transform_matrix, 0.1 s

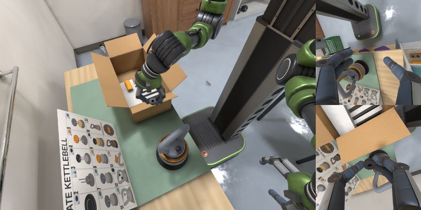R 481 -8 281, 0 5 -100, -94 33 2, 18, tips 0 -17 145, 12 18 146, -12 18 147. L 264 391 263, -15 -40 -90, 30 85 -43, 70, tips 0 44 145, 12 -43 147, -12 -43 147. Base. Camera 575 333 776, -18 -52 -83, -92 40 -5
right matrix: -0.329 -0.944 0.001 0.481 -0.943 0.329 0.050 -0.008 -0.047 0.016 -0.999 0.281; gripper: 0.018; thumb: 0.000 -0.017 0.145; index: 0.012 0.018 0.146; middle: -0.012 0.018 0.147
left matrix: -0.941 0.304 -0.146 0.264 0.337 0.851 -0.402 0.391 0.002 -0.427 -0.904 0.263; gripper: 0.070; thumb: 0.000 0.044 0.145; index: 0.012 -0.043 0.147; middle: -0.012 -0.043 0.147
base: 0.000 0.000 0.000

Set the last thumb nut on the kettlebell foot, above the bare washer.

right matrix: -0.116 -0.993 -0.003 0.481 -0.990 0.116 0.082 0.019 -0.082 0.012 -0.997 0.279; gripper: 0.003; thumb: 0.000 -0.004 0.140; index: 0.012 0.008 0.143; middle: -0.012 0.008 0.143
left matrix: -0.941 0.304 -0.146 0.264 0.337 0.852 -0.401 0.391 0.002 -0.427 -0.904 0.263; thumb: 0.000 0.044 0.146
